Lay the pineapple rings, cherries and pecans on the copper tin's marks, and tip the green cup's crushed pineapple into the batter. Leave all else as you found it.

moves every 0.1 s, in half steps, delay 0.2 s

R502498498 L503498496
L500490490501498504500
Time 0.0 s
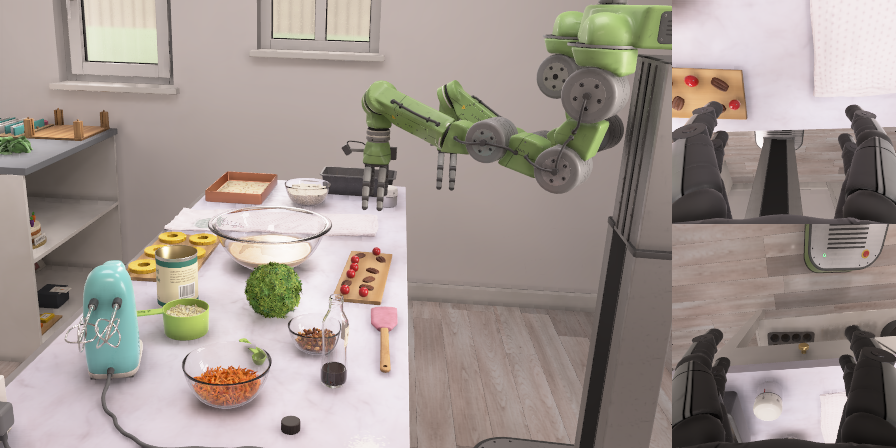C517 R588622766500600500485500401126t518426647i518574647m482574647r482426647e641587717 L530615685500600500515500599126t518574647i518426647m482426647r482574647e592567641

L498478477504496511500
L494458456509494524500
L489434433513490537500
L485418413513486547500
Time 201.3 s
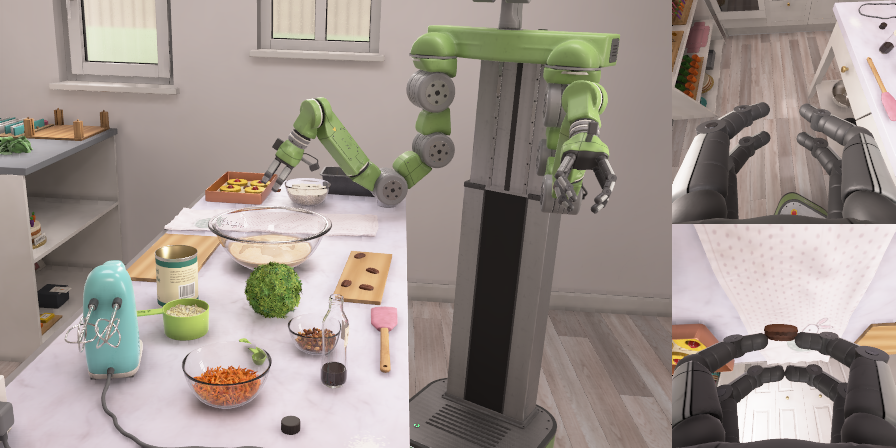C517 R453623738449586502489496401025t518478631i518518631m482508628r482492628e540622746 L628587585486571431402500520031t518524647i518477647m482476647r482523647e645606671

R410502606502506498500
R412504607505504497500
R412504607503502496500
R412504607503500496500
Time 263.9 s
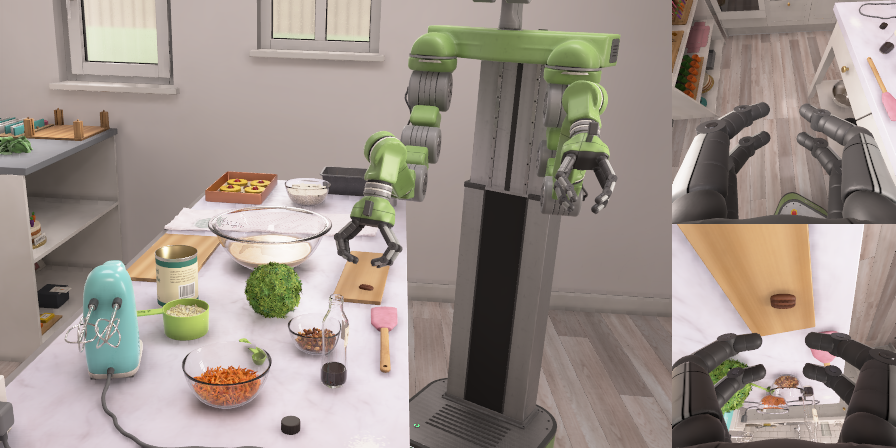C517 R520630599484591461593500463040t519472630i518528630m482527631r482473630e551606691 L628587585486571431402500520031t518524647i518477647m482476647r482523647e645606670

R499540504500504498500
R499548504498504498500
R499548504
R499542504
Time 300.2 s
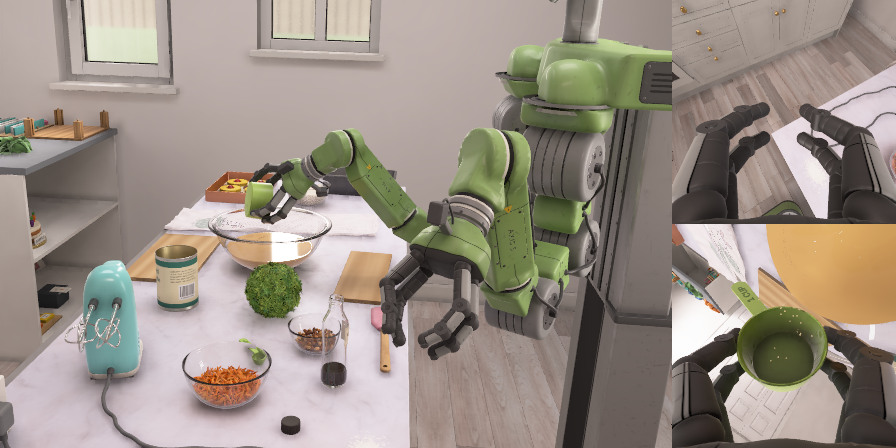C517 R460607640427563526524560423078t519451647i518545647m482544647r482453646e563619621 L526587432458571443419500559031t518524647i518477647m482476647r482523647e578607502

R494500476531448455500
R501502476535448458500
R505504474538446461500
R511502476542446465500
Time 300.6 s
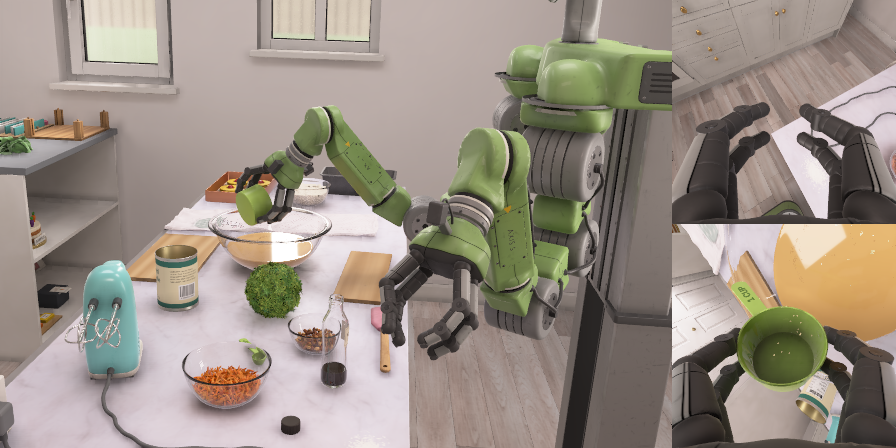C517 R459609635444581517568557454078t519451647i518545647m482544647r482453646e552608622 L526587432458571443419500559031t518524647i518477647m482476647r482523647e578607502

R515502476545448470500
R521504478547448477500
R524506480551446480500
R527506485552448484500
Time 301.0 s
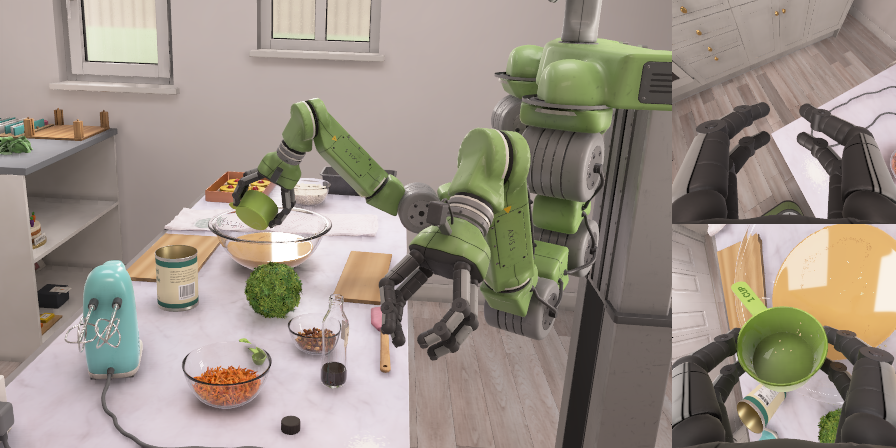C517 R461610630455586524589546502078t519451647i518545647m482544647r482453646e551602617 L526587432458571443419500559031t518524647i518477647m482476647r482523647e578607502

R531506490553448490500
R531508496554448496500
R532508502553448500500
R531508506552448504500
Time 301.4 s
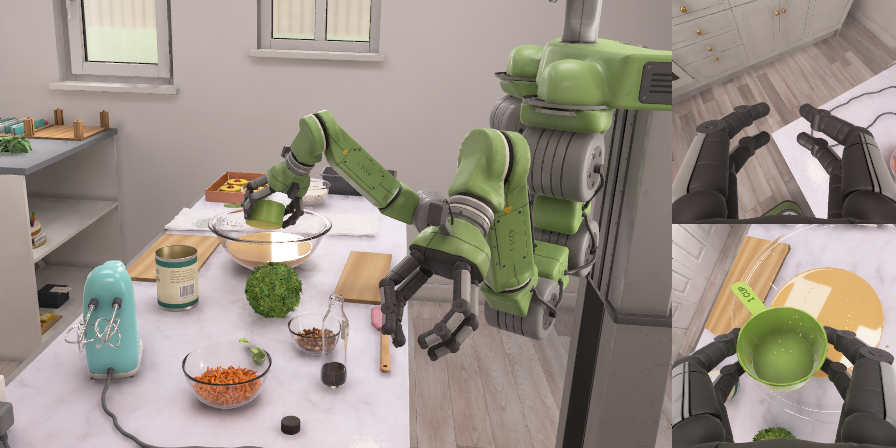C517 R467611628450578539582527550078t519451647i518545647m482544647r482453646e561606613 L526587432458571443419500559031t518524647i518477647m482476647r482523647e578607502

R529504506551450508500
R518496493543458511500
R503486474533466511500
R484476446519476508500
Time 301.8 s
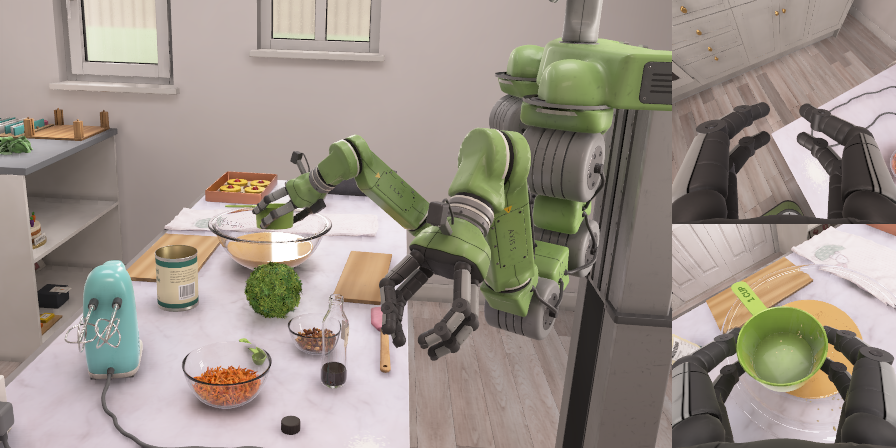C517 R472611628432560543557506582078t519451647i518545647m482544647r482453646e577616614 L527587432458571443419500559031t518524647i518477647m482476647r482523647e578607502

R468470422509486504500
R456474404502492502500
R452484395500492502500
R452494393500492500500
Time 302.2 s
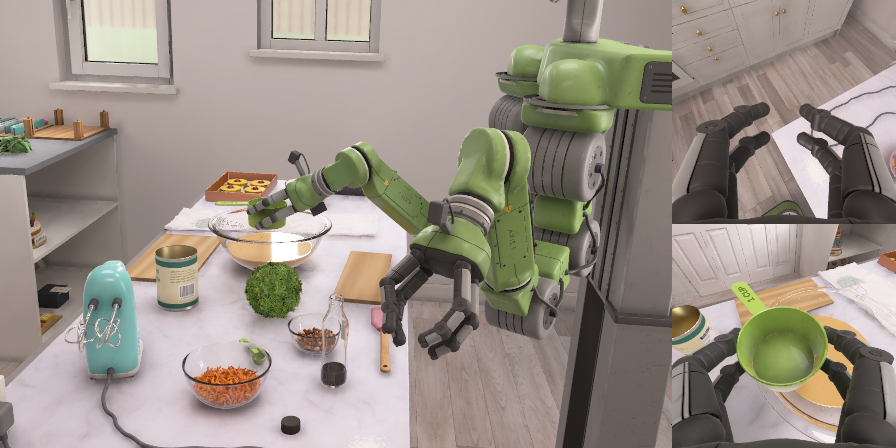C517 R465606613425553539546500589078t519451647i518545647m482544647r482453646e573615609 L526587432458571443419500559031t518524647i518477647m482476647r482523647e578607502

R454498393500492500500
R454500391498494502500
R452500391498494502500
R452506393498492500500
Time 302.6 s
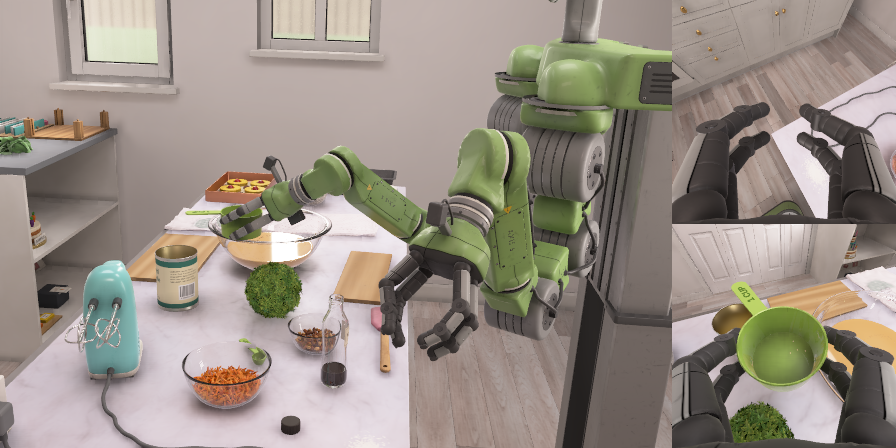C517 R454605589423553536542499591078t519451647i518545647m482544647r482453646e562608599 L526587432458571443419500559031t518524647i518477647m482476647r482523647e578607502

R454514395498492500500
R455526399498492502500
R457536406498492502500
R467552422
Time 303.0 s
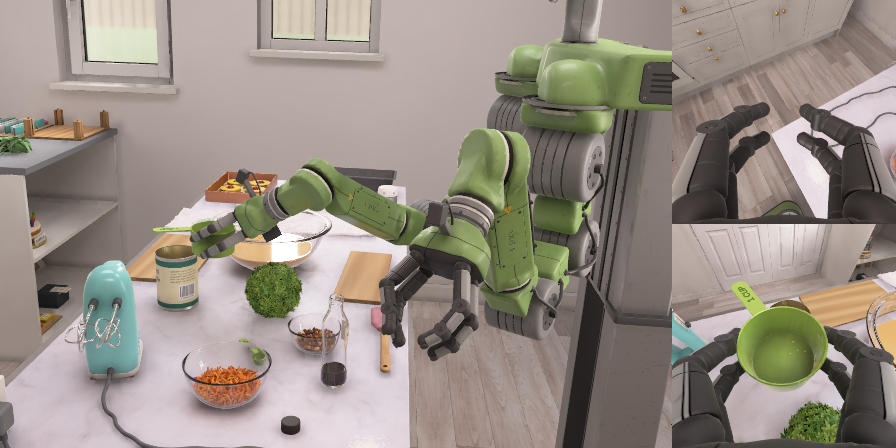C517 R443609567422553532538499593078t519451647i518545647m482544647r482453646e553600587 L526587432458571443419500559031t518524647i518477647m482476647r482523647e578607502

R476566444498496500500
R488580469
R496584489
R500582500498498502500
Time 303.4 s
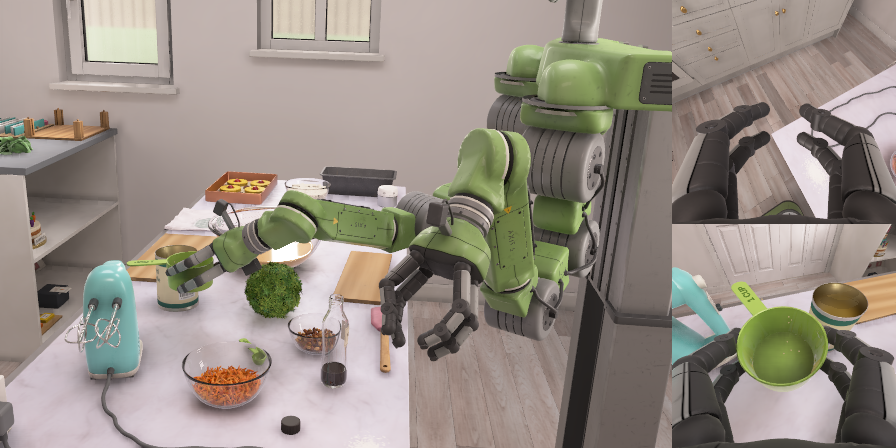C517 R437622553421554530535499593078t519451647i518545647m482544647r482453646e549597580 L526587432458571443419500559031t518524647i518477647m482476647r482523647e578607502

R501570504
R503556505
R504540503
R502522502
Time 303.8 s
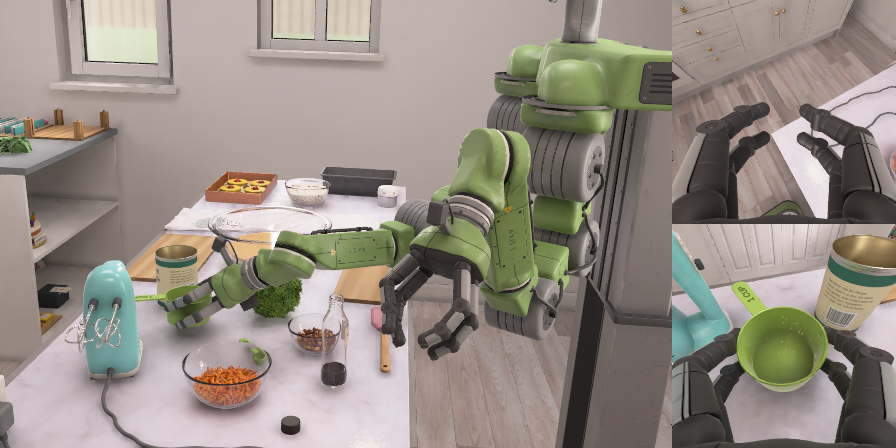C517 R437637553421553529535500594078t519451647i518545647m482544647r482453646e549601580 L526587432458571443419500559031t518524647i518477647m482476647r482523647e578607502

R504512503
hold
hold
R502498502
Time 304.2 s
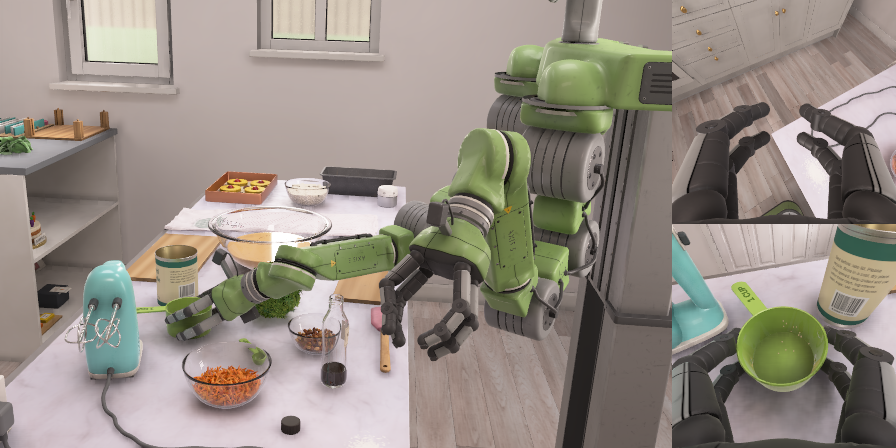C517 R437641553421553529535500594078t519451647i518545647m482544647r482453646e549602580 L526587432458571443419500559031t518524647i518477647m482476647r482523647e578607502

hold
Rt500508500i500486499m500487499r500515499
Rt500503500i500495500m500496500r500505500
R504500503t500499500i500501500m500501500r500499500
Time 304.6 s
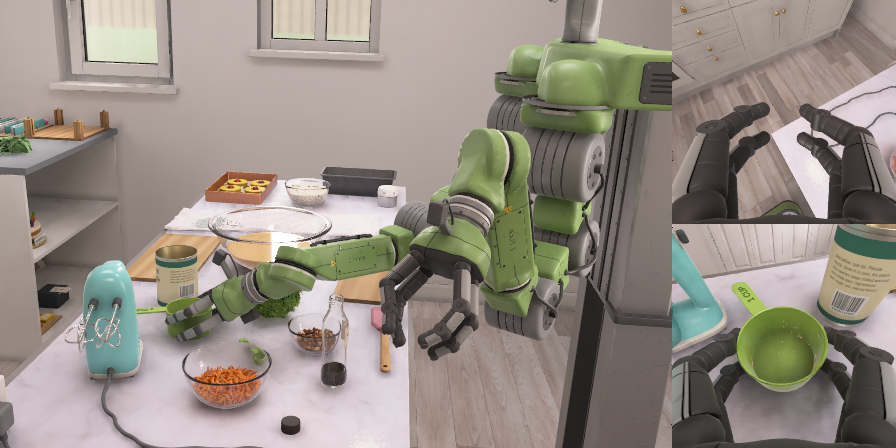C517 R437641553421553529535500594078t519451647i518545647m482544647r482453646e549602580 L526587432458571443419500559031t518524647i518477647m482476647r482523647e578607502

Rt500499500i500501500m500501500r500499500
Rt500498500i500502500m500502500r500498500
Rt500498500i500502500m500502500r500498500
Rt500495500i500507500m500507500r500494500
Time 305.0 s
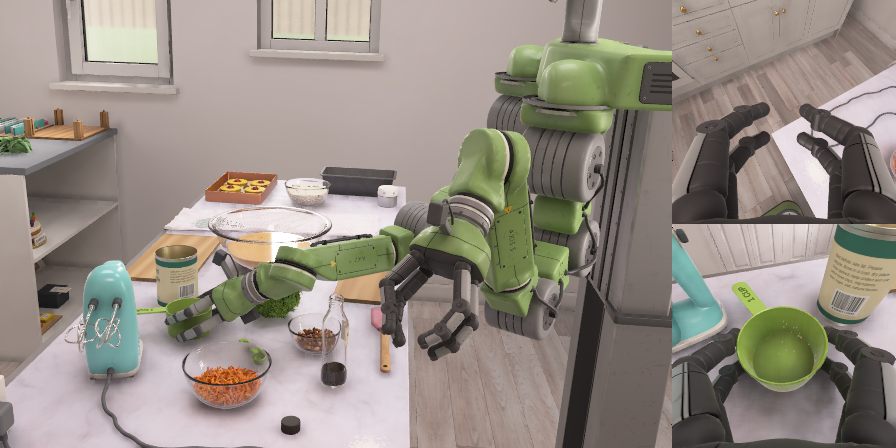C517 R437641553421553529535500594083t519448647i518547647m482546647r482451646e549602580 L526587432458571443419500559031t518524647i518477647m482476647r482523647e578607502

Rt500490500i500512500m500514500r500489500
Rt500490500i500513500m500518499r500488500
R502492502t500494500m500516499r500492500
R502484502m500507499
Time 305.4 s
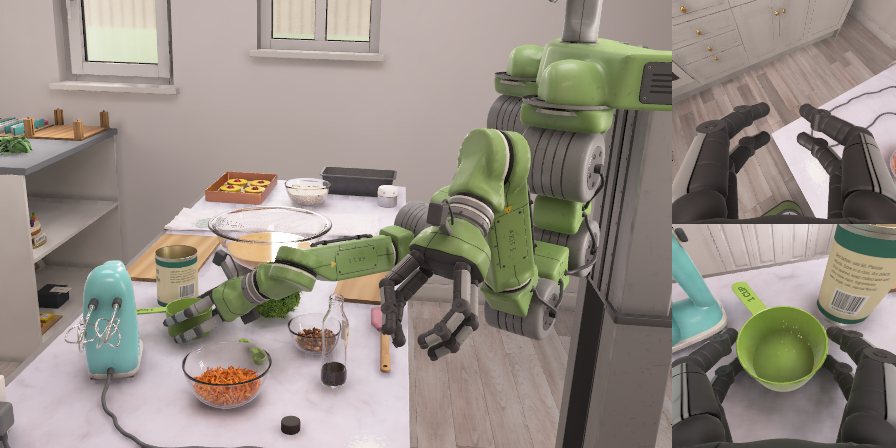C517 R437641553421553529535500594102t519439647i518558647m482558647r482442647e549602580 L526587432458571443419500559031t518524647i518477647m482476647r482523647e578607502

R504466501m500499500
R506448501
R506424501
R506406501
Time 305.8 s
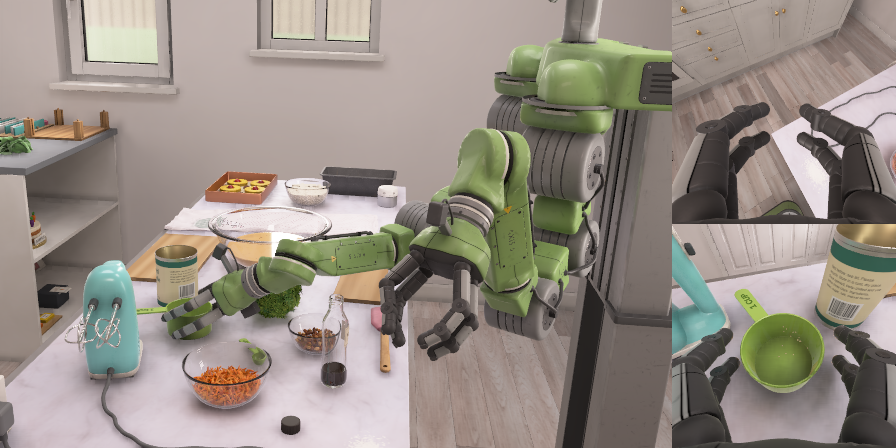C517 R437635553421553529535500594108t519437647i518562647m482563646r482438647e550601581 L526587432458571443419500559031t518524647i518477647m482476647r482523647e578607502

R510394500t500501500
R516390501
R522388502
R530388504
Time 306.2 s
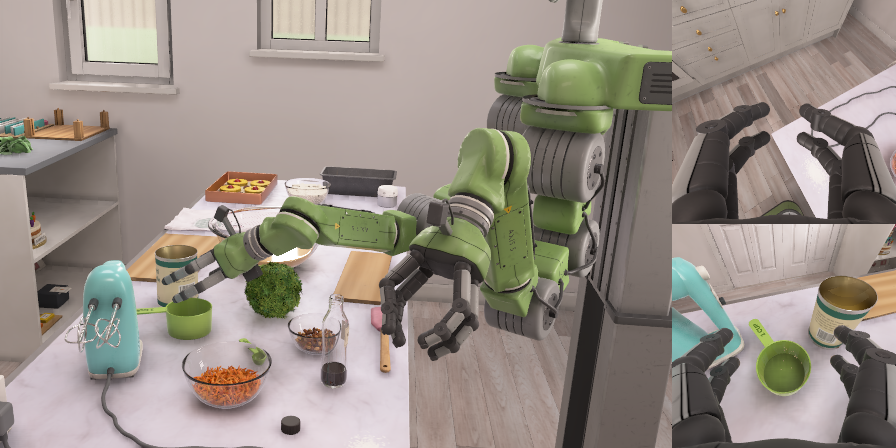C517 R439614553420553529534500594108t519438647i518562647m482563646r482438647e550596580 L526587432458571443419500559031t518524647i518477647m482476647r482523647e578607502

R546394503
R560404506
R570422506
R570438506
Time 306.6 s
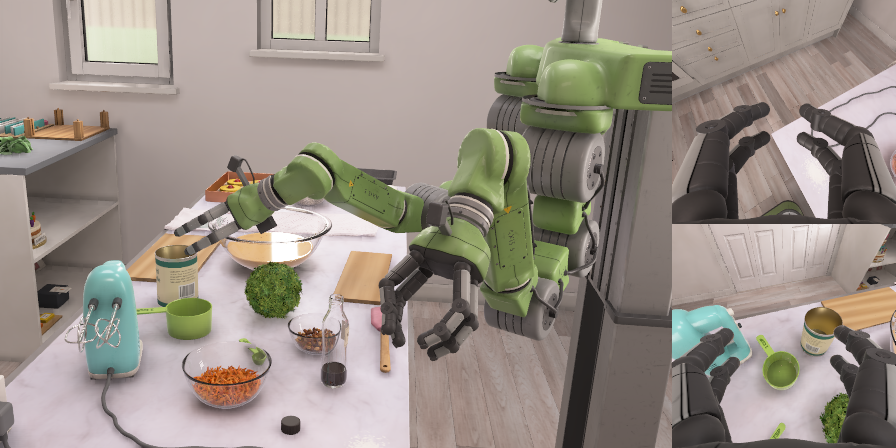C517 R448592553420553529534500594107t519438647i518562647m482563646r482438647e552591579 L526587432458571443419500559031t518524647i518477647m482476647r482523647e578607502

R556458507
R536474505
R518488503
hold
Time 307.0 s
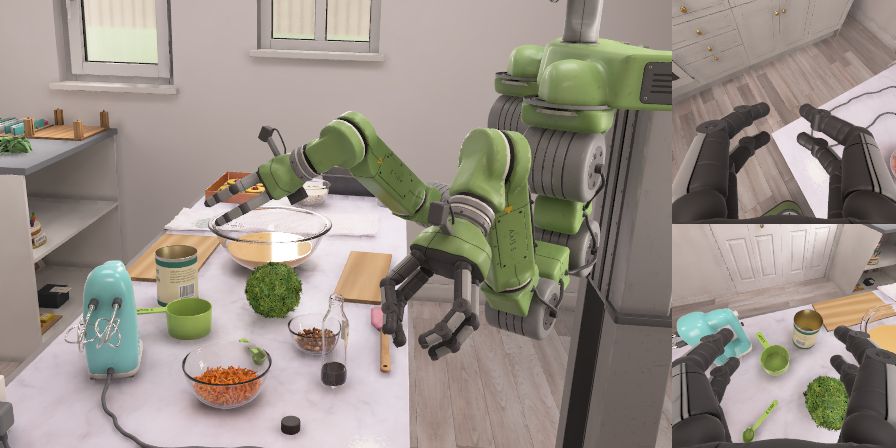C517 R459582554420553529534501594108t519438647i518562647m482563646r482438647e558590579 L527587432458571443419500559031t518524647i518477647m482476647r482523647e578606502

hold
hold
hold
hold
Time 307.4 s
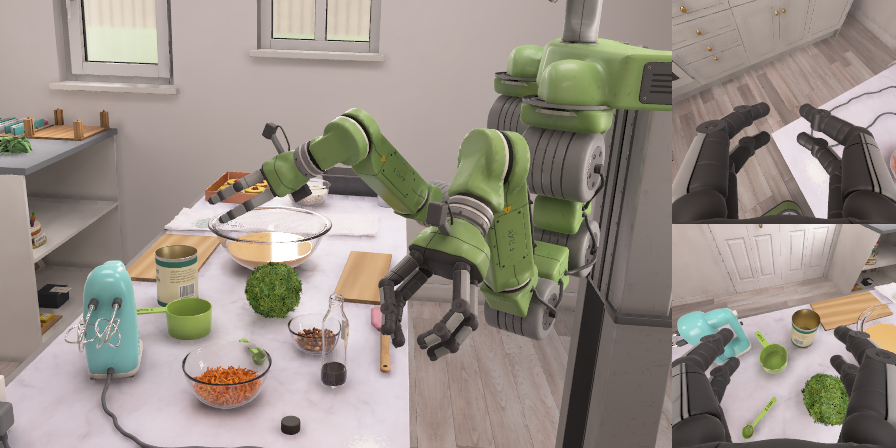C517 R460582554421553529535500594108t519438647i518562647m482563646r482438647e558590579 L526587432458571443419500559031t518524647i518477647m482476647r482523647e578607502

R504498503
R504498503
hold
hold
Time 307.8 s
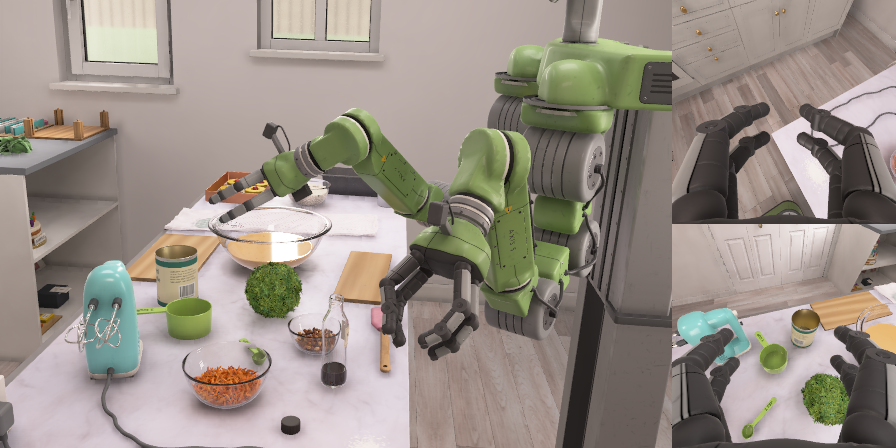C517 R460582554421553529535500594108t519438647i518562647m482563646r482438647e558590579 L526587432458571443419500559031t518524647i518477647m482476647r482523647e578607502

hold
hold
hold
hold
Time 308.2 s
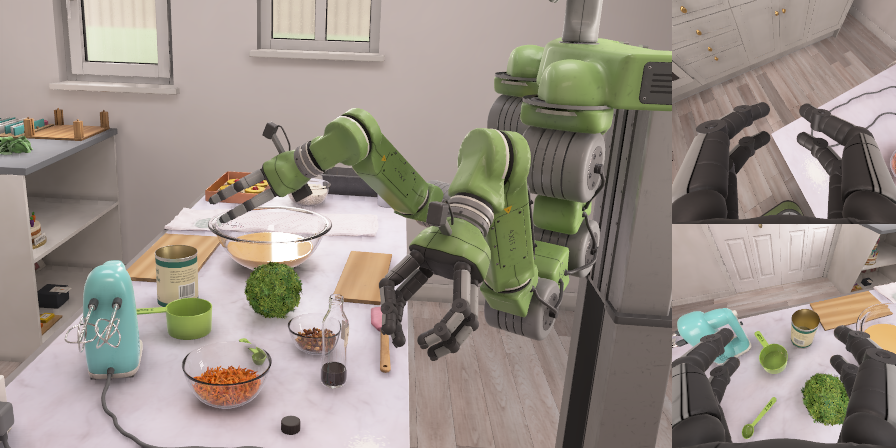C517 R460582554421553529535500594108t519438647i518562647m482563646r482438647e558590579 L526587432458571443419500559031t518524647i518477647m482476647r482523647e578607502

hold
hold
hold
hold
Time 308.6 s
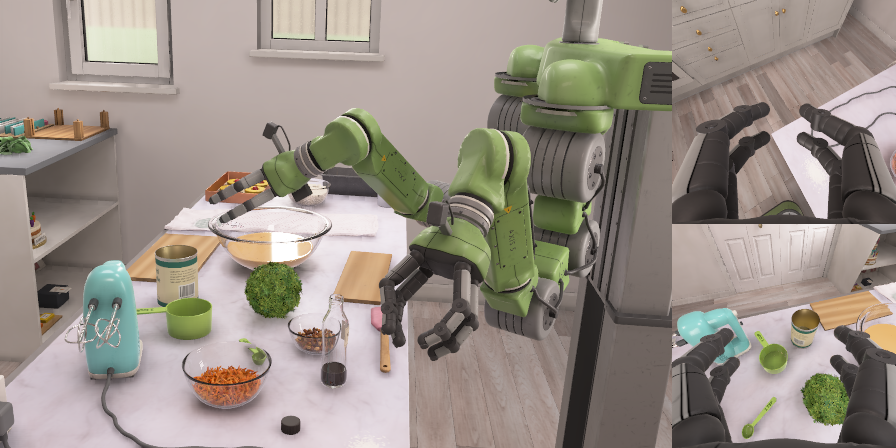C517 R460582554421553529535500594108t519438647i518562647m482563646r482438647e558590579 L526587432458571443419500559031t518524647i518477647m482476647r482523647e578607502

hold
hold
hold
hold
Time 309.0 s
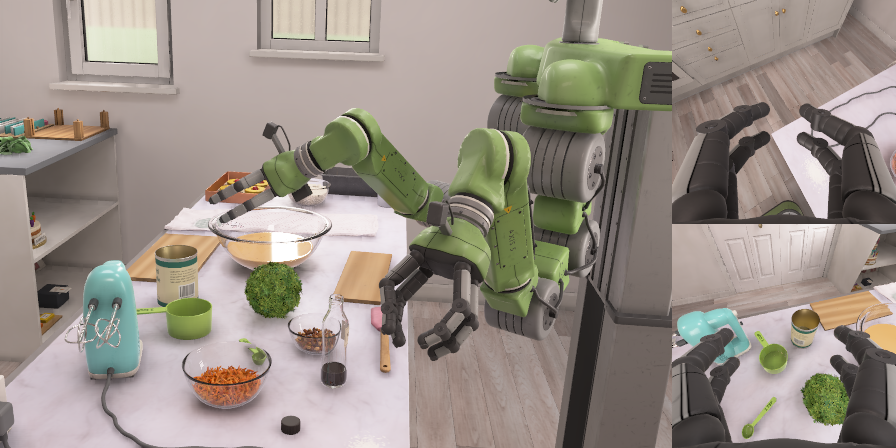C517 R460582554421553529535500594108t519438647i518562647m482563646r482438647e558590579 L526587432458571443419500559031t518524647i518477647m482476647r482523647e578607502

hold
hold
hold
hold
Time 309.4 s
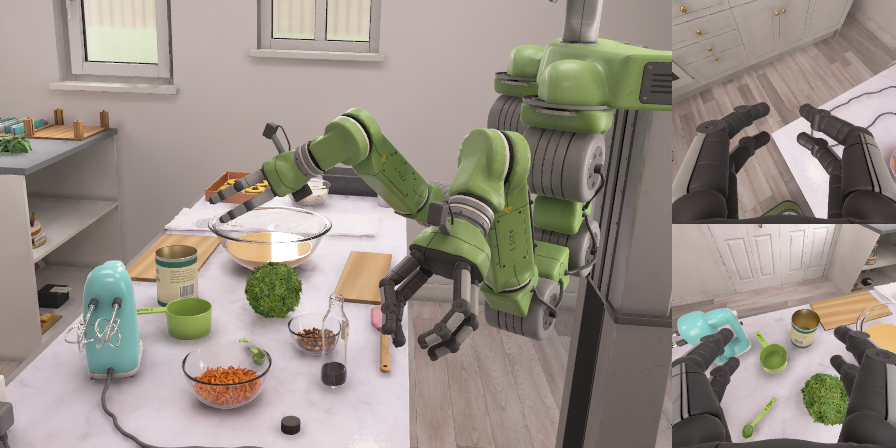C517 R460582554421553529535500594108t519438647i518562647m482563646r482438647e558590579 L526587432458571443419500559031t518524647i518477647m482476647r482523647e578607502

done
